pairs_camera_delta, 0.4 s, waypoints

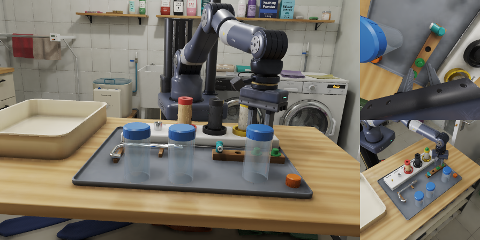R 203 37 762, -3 96 28, -68 -22 69, 33. Camera 318, 3 -96 -28

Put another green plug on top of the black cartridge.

position x=-3 y=+34 z=+8 rotation rx=-0.2 ry=+0.0 rz=+0.0
